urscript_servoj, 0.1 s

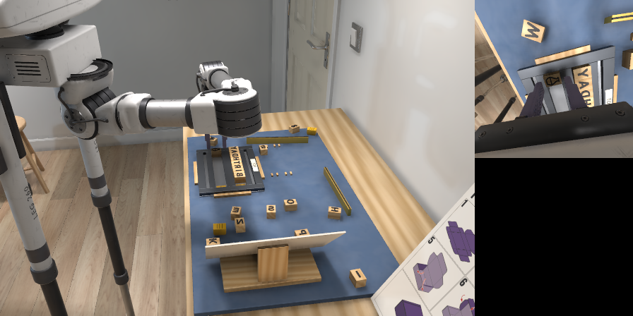R joints 14 97 -92 132 -87 84 12, 463 281 59, 0 0 -100, 96 26 0, 37. Torso joints 658. Base. Camera 744 -839 677, -16 85 -50, 98 18 -3
servoj([0.2477, 1.6889, -1.6129, 2.3003, -1.5115, 1.4629, 0.2081])
rq_move(169)
set_torso([0.658])
set_base([0.000, 0.000, 0.0000])

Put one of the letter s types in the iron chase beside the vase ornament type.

servoj([0.2552, 1.7099, -1.5867, 2.2516, -1.4734, 1.4734, 0.3432])
rq_move(155)
